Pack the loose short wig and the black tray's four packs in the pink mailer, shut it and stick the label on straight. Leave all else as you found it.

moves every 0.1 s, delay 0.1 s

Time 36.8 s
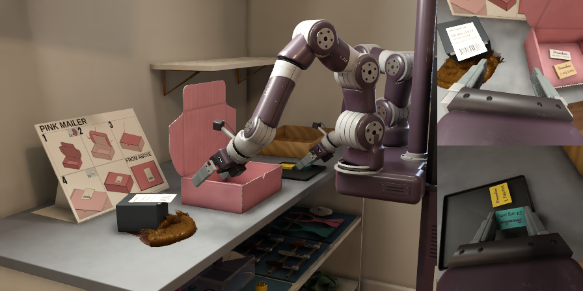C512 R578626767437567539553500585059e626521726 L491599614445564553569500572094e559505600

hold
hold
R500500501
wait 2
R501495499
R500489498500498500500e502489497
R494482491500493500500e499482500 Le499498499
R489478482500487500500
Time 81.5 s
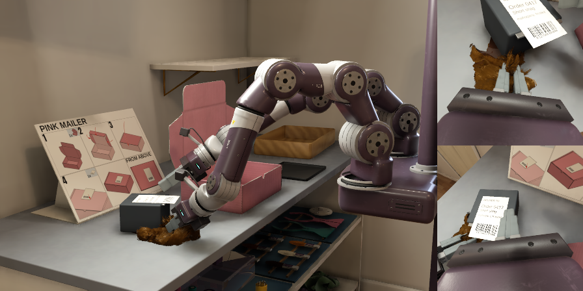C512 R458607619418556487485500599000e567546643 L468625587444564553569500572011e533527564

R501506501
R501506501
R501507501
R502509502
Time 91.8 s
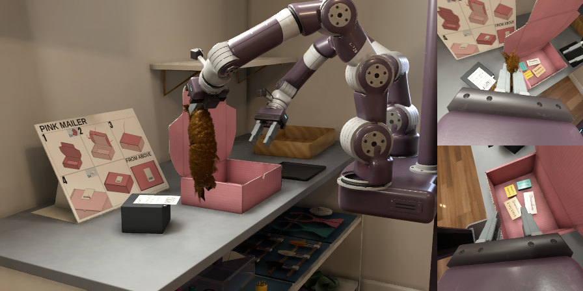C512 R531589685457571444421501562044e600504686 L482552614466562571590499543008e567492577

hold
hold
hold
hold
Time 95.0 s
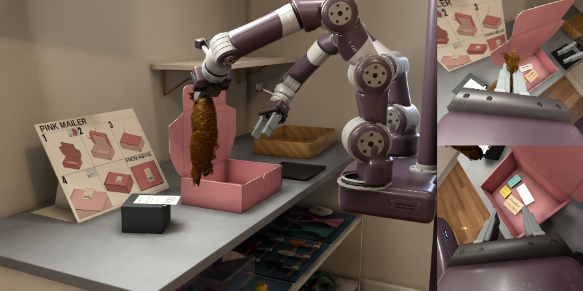C512 R533582697451570448460535584049e604502690 L487544633472560575594500535008e569490581

R504485530480533479500 L517490545501506501500
R503485529479532479500 L519496546500506500500
R501486527479532479500 L521500546499506499500
R501487526479532479500 L521504544499505500500
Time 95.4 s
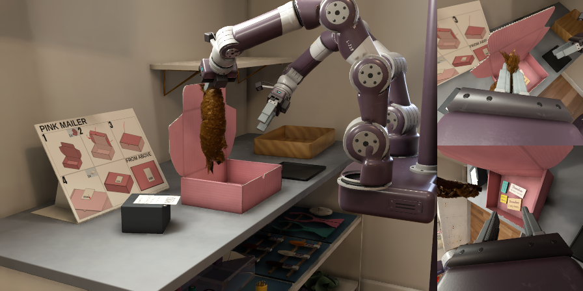C512 R534576710448570451516565575049e605501694 L494542653478561576596500527008e570490585

R500488525479531479500 L520507540499505500500
R499489524478531478500 L517513532499505499500
R496490523478530478500 L512520524499504499500
R494491521478530478500 L508528516499504500500
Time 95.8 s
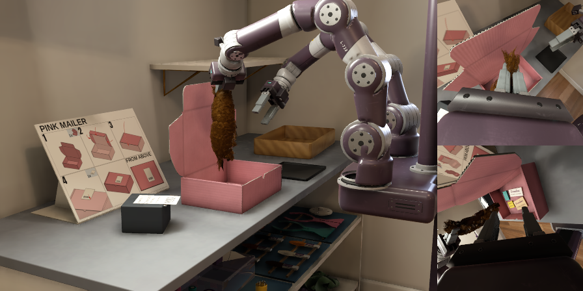C512 R534572721448571452564569533049e604503699 L501548667483563576598500521008e569491590

R493492520478530478500 L506534510499504500500
R492493519478530477500 L505535507499503500500
R490494518478530477500 L505535508499503499500
R486495518478530477500 L506536511498503499500
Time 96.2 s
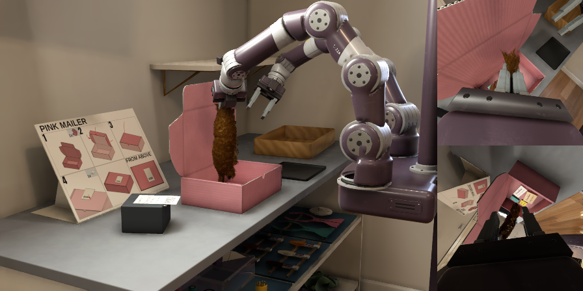C512 R530569729450572451587545479049e600509705 L503563672487564576599500516008e563495595

R484497518479530478500 L508537515498503500500
R483498516482527480500 L511537518498503500500
R484499513485524482500 L512537520498503500500
R488499509489518487500 L511537520497503500500
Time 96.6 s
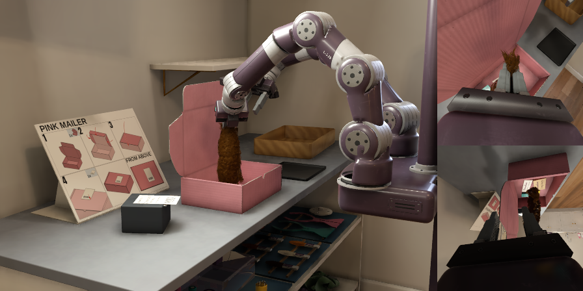C512 R523568737453573451577508437049e594518712 L507579680491567574599500512008e558501602

R492499505494511493500 L511538519497503500500
R496499502498505497500 L512538519498503500500
L512538518498503500500
R501499498500500501500 L510538515497503500500
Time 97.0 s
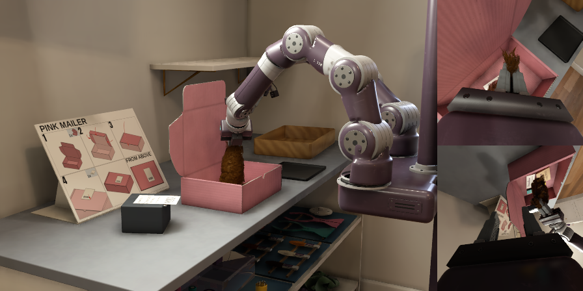C512 R521568739453574452571499429049e592521714 L512596689494570571600500508008e553510611

L508537513498502500500
L506532510499501500500
R500499499500500500500 L505526507
L503517504500501500500
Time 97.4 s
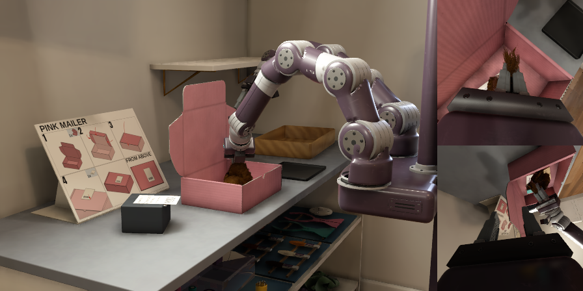C512 R521569739453574452571499429049e592521713 L514611694496572569600500505008e550519618

L501510501500500500540
L500504499500500500540
L501500499500500501527
hold
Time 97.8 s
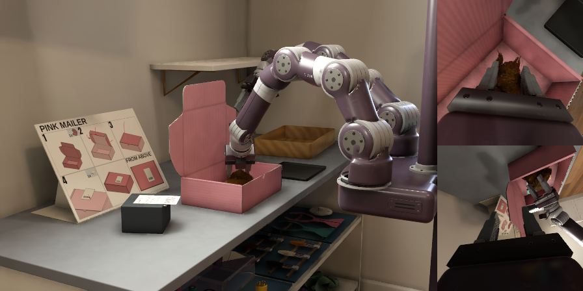C512 R521569739453574452571499429049e592521714 L515614694496572569600500505048e550521619

L500498499501500500500
hold
L500499498
hold
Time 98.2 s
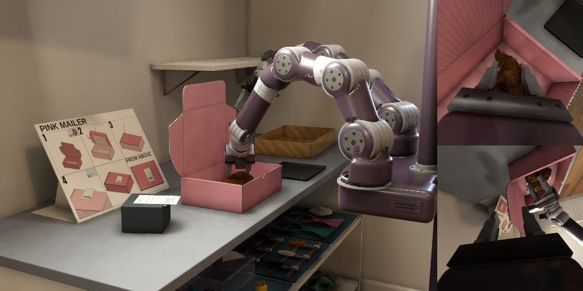C512 R521569739453574452571499429049e592521714 L515614694496572569600500505050e550521619

hold
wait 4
R501498497 L500499498
hold
hold
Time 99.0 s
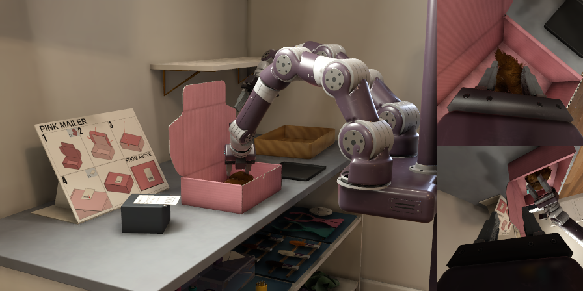C512 R521568739453573452571499429049e592521713 L514614694496572570600500505050e550521619

R500499498
hold
L500497499
L500486497
L501472495
L502460493
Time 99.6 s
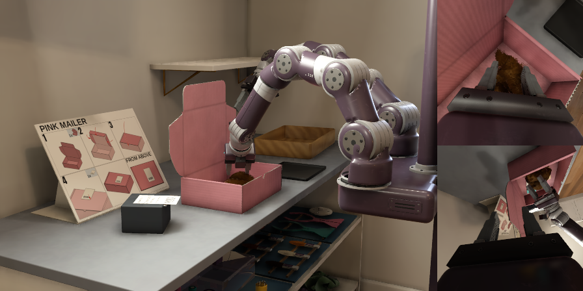C512 R521568738453574452571499429049e592521713 L514610693496572570600500505050e551517617

L502453492
L501456493
L501465493499500499500
L500478491499498497500
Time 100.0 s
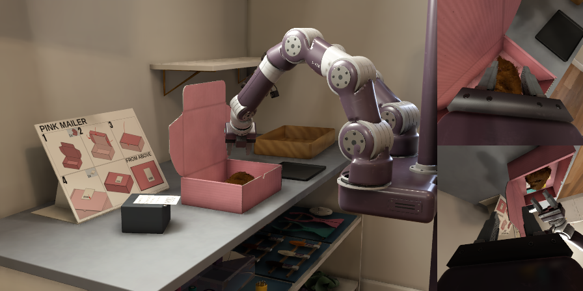C512 R521568738453573452571499429049e592521713 L515592691496572570600500505050e556506611

L498488487500494494500
L494489477501488488500
L490485466502482482500
L487481457503477477500
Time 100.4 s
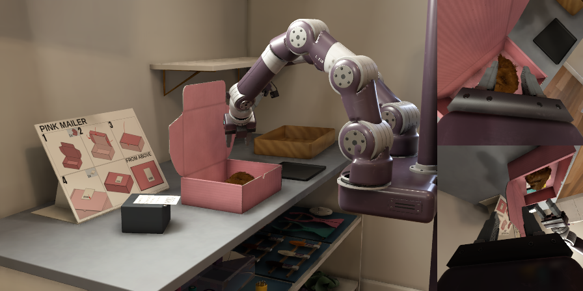C512 R521568739453573451571499429049e592521713 L513586684496572570598488518050e557502605

L484480453504473474500
L482479453504471472500
L480479454504471471500
L478480457504471470500
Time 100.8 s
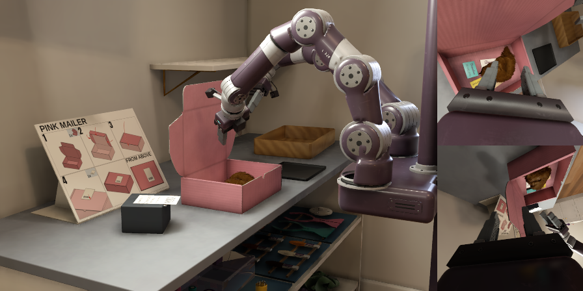C512 R521568738453573452571499429049e592521713 L505577664495569572572452551050e558496594

L477481460504471470500
L476482463504472470500
L476483465504473469500
L476485469504474468500
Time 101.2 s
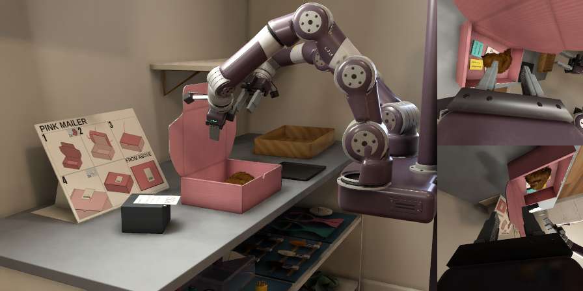C512 R521568738453574452571499429049e592521713 L495569648495566575518427566050e555495587

L475486472503475467500
L475489476502476466500
L475491480501477466500
L474494484499478465500
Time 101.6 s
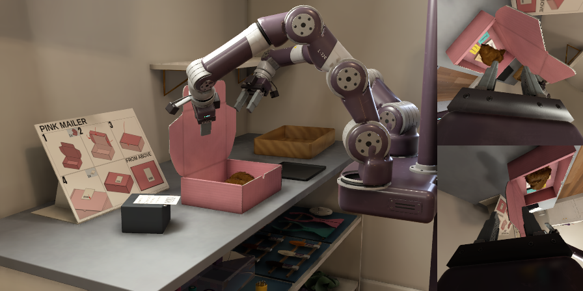C512 R521568738453574452571499429049e592521713 L484564637500565576459431559050e546499584

L473497489497479465500
L470501495495479465500
L468505499493480467500
L468507503492482472500
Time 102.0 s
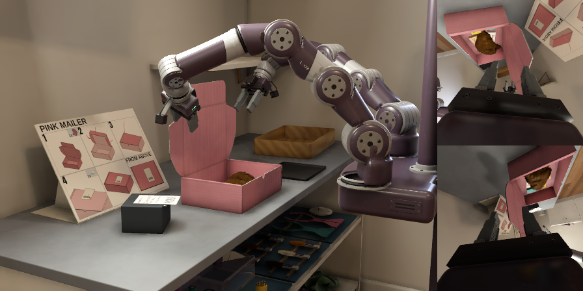C512 R521568738452574452571499429049e592521713 L472564633511567573415468542050e531511584

L470508506492485478500
L478507507494490486500
L486505505497493492500
L494502503
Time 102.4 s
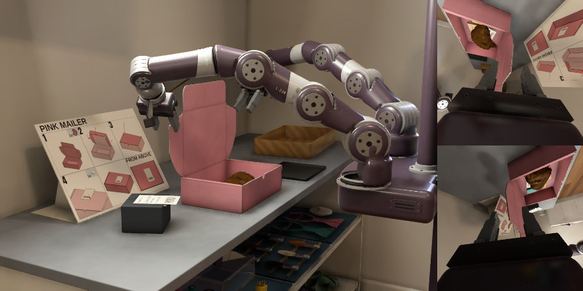C512 R520568738453574452571499429049e592520713 L461567635518571568404498527050e519527586

hold
hold
L501499500500500500500
hold
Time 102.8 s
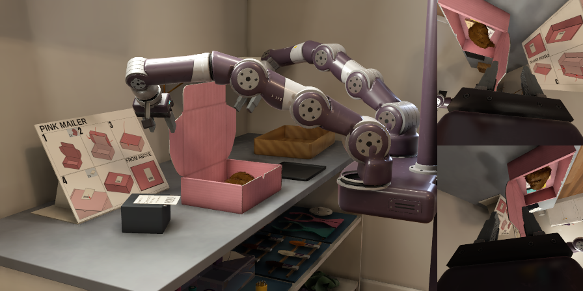C512 R521568738453574452571499429049e592521713 L460567635517571569403500525050e518528587

hold
hold
hold
hold
L503499500
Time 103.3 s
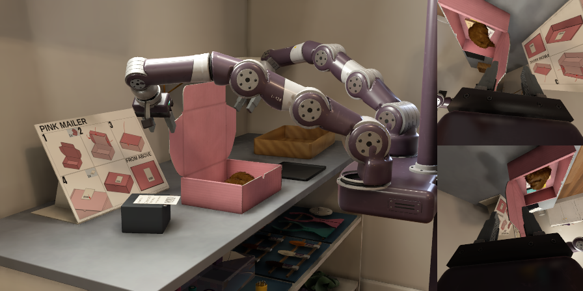C512 R521568738453574452571499429049e592521713 L460567635517571569403500525050e518528587

hold
hold
hold
R498504496500499500500 L504505504500501500500
R495510493500497500500 L507512509500503500500
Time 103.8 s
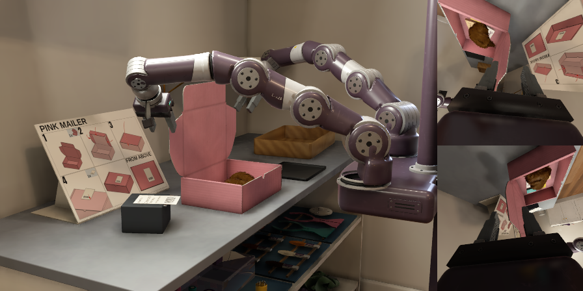C512 R520568738453574452571499429049e592521713 L460567636517571569403500525050e519527587

R491518489500495500500 L511519515500505500500
R489522486500494500500 L512522519500506500500
R490519487500494500500 L511519517500506500500
R493513490500496500500 L509515512500504501500
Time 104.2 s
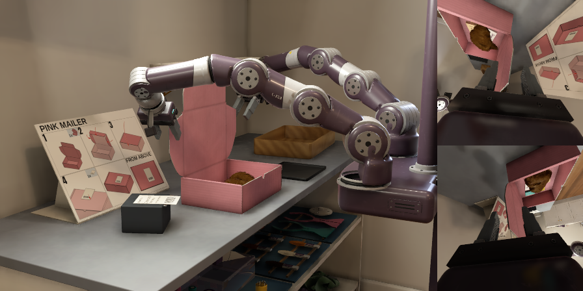C512 R516577733457574448576499435049e587526713 L464576643523571567405500532050e519529591

R497506494 L506507505500502501500
R501501497
hold
R501499500500500500460 L501499500500500500460
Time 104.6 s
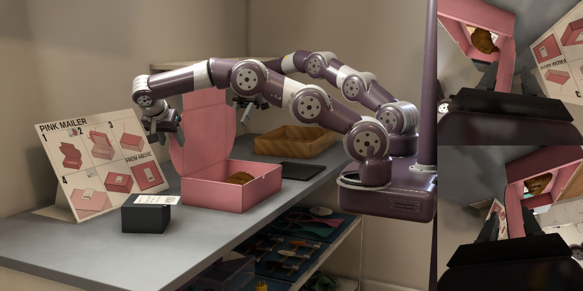C512 R515579731458574447578499437049e586527713 L466579645524571566406499535050e519528592

R501499500500500500460 L501500500500500500460
R501499500500500500471 L501500500500500500460
L501499499500500500483
hold
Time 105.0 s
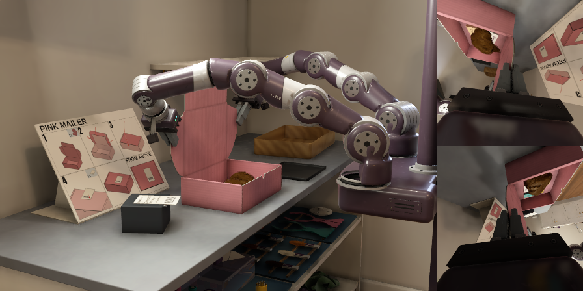C512 R514579732458574447578499437002e586527713 L466579645524571566406500535007e519529592

hold
hold
hold
hold
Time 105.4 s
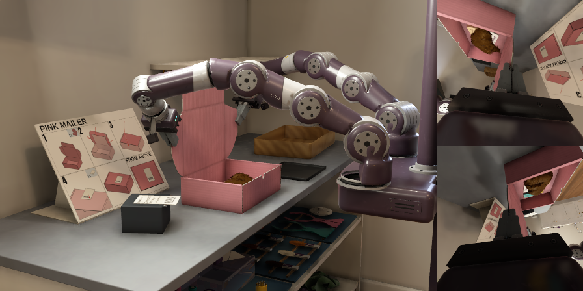C512 R514579732458574447578499437002e586527713 L466579645525571566406500535006e519529592

hold
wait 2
R502499499500501500500 L501499499500499500500
R503499498500504500500 L503498498500496500500
R505499495500508500500 L507499497500492500500
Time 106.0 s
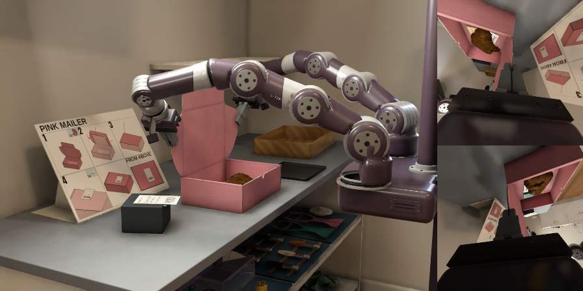C512 R515579732458574447577499437002e587525712 L466579645524571566406500534006e520527592

R509499492500515500500e516464484 L512499496500485501500e509487498
R512499488500521500500e510476489 L516499496500479501500e532456494
R512499486500525500500e522459473 L520499497500473501500e539446495
R512499484501528500500 L524501497500469501500
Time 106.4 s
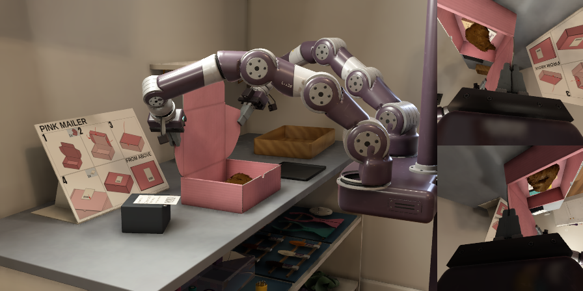C512 R517579729446573458562500421002e594511704 L468579644510570570401500514006e531512590

R513500482501530501500 L523499499499471501500
R510501483501526500500 L518500502500474500500
R506501484501524501500 L516501503501474501500
R505502484501524502500 L516501504502475502500
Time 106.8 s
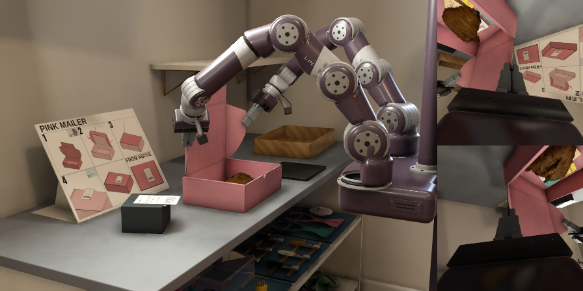C512 R521579723432572486523503403002e603497690 L477579644478569569405499470006e547499590

R505501484502523504500 L516501505502476503500
R505501485502522504500 L515501504503478503500
R504502486502519504500 L514502504503480503500
R503503488502516504500e501498489 L512503503503483503500e525508501
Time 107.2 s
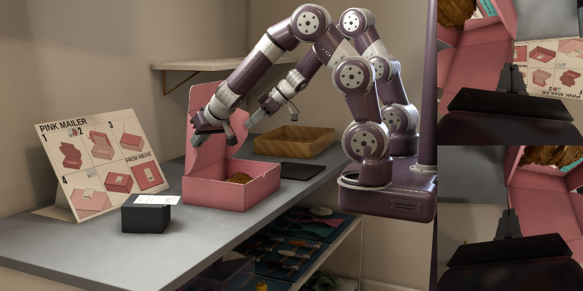C512 R523580717427567512488505401002e607493680 L483580645453565559420497439006e560495591

R503504489502514505500e500500486 L510503503504485504500e515507500
R504504489503513505500e500501493 L510503503504486504500e527520496
R504505490503513505500 L511504503505486504500
R504503491503512506500 L513504503506487505500e520517498
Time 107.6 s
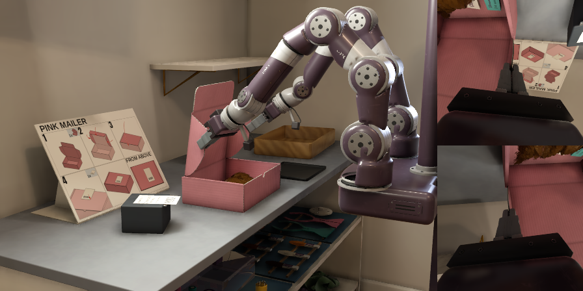C512 R524582712426561529466504406002e606492675 L487581647437560550436497423006e571503590

R505504492504512507500 L512504501506488505500e505502506
R505508491505512510500 L511508500507487508500e498500512
R508514489507513514500 L514513499511486512500e494508519
R512516490509511518500 L516517495513488516500
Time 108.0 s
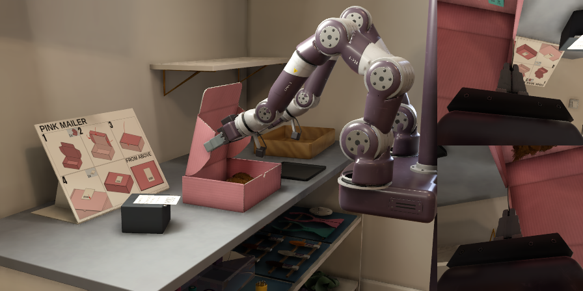C512 R526585708425549544450501414002e597496672 L492585648423547543452501412006e571505595

R514519491512507520500 L516520493513493519500
R514521494514502520500 L513523491512498521500
R513523496515499519500 L511524491510501522500
R510520498513497515500 L508520492507503518500e470545528
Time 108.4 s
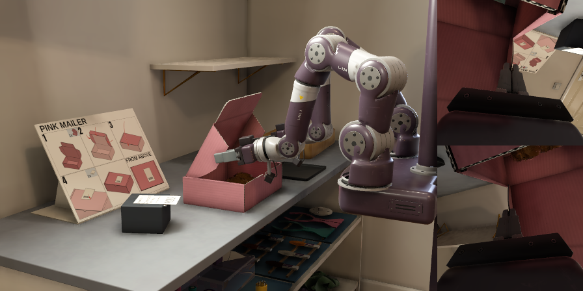C512 R532593704417517554445498416002e574519673 L498593645411515544457505410006e564522605

R507514500510498510500 L506515493504502512500
R505507501506500505500 L504509495503501507500
R503502501
R501500501500502500500
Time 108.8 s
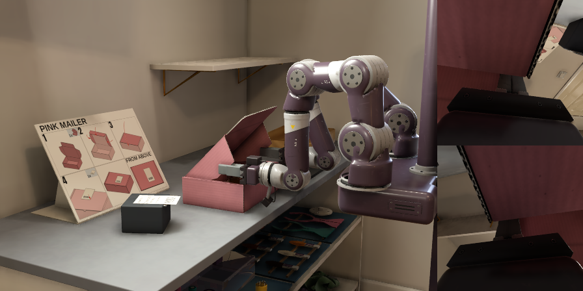C512 R535599703414500550450501414002e568533677 L500598643411498546454502411006e557532610

hold
hold
L500499500500500500500
hold
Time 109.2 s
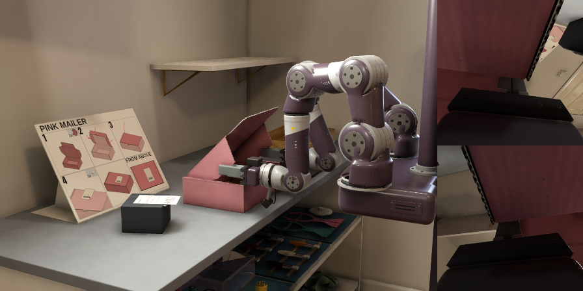C512 R535599703413500550450501413002e568533677 L500598643411498546454501411006e557532610

hold
hold
L501499500500500500500
hold
hold
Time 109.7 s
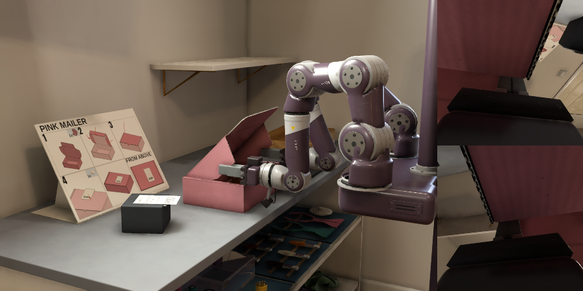C512 R535599703414500550450501414002e568533677 L500598643411498546454500411006e558531611

hold
L501499500500500500500
hold
hold
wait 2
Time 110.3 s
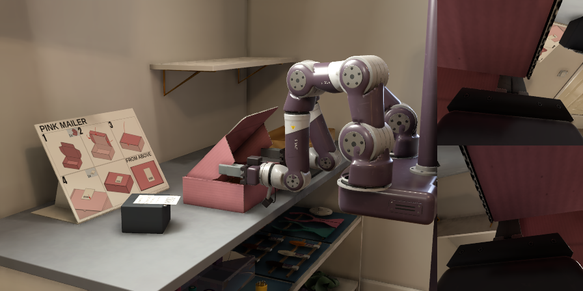C512 R535599703414500550450501414002e568533677 L500598644411498546454500411006e558531611

R500498502501502500500 L501499499500500500522
R500498503502501500500 L502500498501501500500
R500499503502501500500 L508501494502506500500
R500499501502499500500e505500504 L515501490500512499500e494502493
R501498500502498500500e506500506 L517497481494519499500e484488460
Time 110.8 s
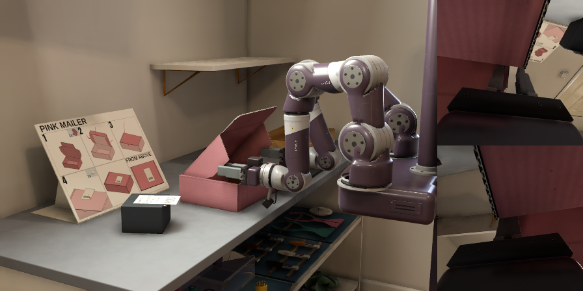C512 R535599704414501551450503414002e569532678 L502599642414498551449501414028e556531607

R501498500502498500500e505500505 L515492474487525500500e487475438
L506483470478525502500
L496476471470524505472
R501499500 L493467479466524510500
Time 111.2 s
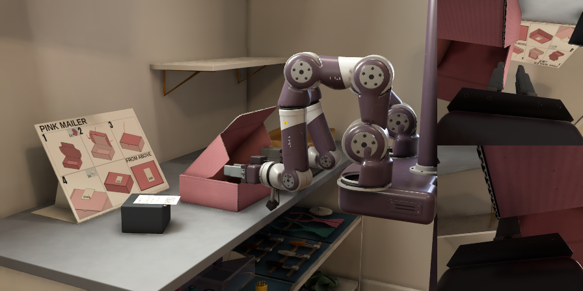C512 R535599704413501549451504413002e570532680 L506594631435514575424483437027e556515583

L496460488466524514500
L499456495468525516500
L500455500469527517500
L503456508472529518500
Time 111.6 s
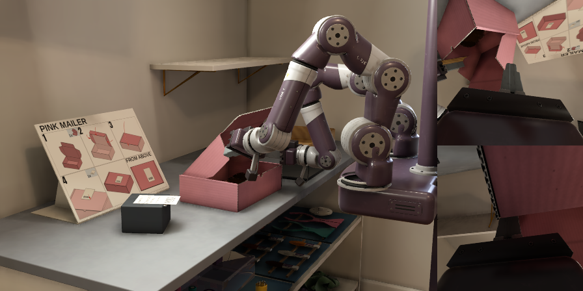C512 R535599704413501549451504413002e570532680 L504578627457540581417446483000e573498579

L506457518476530519500
L510460527479532520500
L514464533482532520500
L519475541486528518500
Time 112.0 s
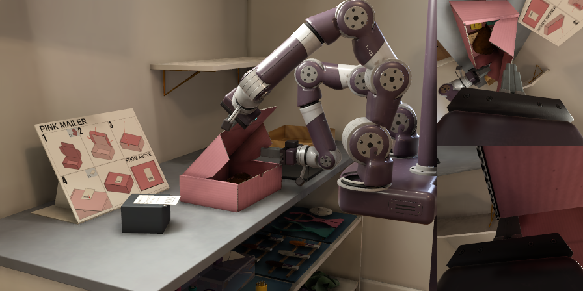C512 R535599704413501549451504413002e570532680 L507561635479559578441429538000e579492581

L525487549491523516500
L530496555495519514500
L532501557497517513500
L533504557497515512500
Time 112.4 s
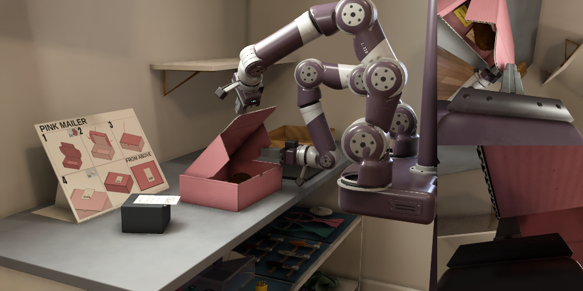C512 R535599704413501549451504413002e570531679 L518557657489566574474426562000e580491584

L534506553498513510500
L532509538500507507500
L529512522502501504500
L525514507505496502500
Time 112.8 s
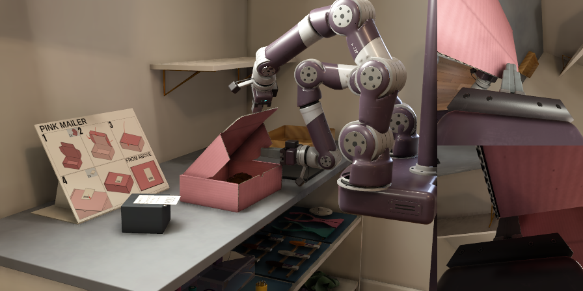C512 R535599704413500549451503413002e570532680 L530561676491567574492426566000e581492588

L520517497506493501500
L515521494506491500500
L512523495506490500500e503501500
L509525497507490501500e498502506
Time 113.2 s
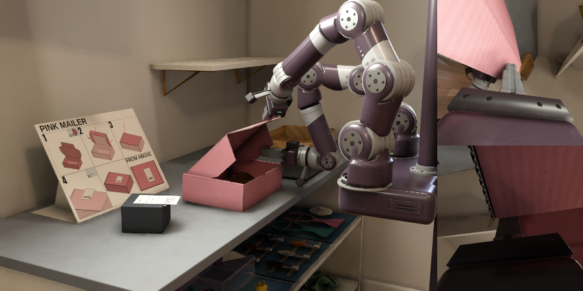C512 R536599704412499548452502412002e570533681 L537568675481560578486420558000e584494585

L507526497507489502500e495504511
L501527498506488502500e493507517
L497528500505488502500e490511523
L493528503504490502500e487511529
